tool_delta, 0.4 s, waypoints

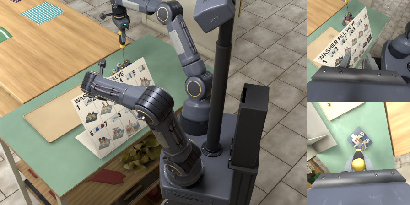R -187 1126 1696, 1 100 -1, -44 1 90, 29. L -193 1043 1187, 18 74 65, 97 0 -26, 46. Base. Camera 1383, -2 68 73, 100 2 0

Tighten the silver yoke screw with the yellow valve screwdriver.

R500502500500500398471 L500500500
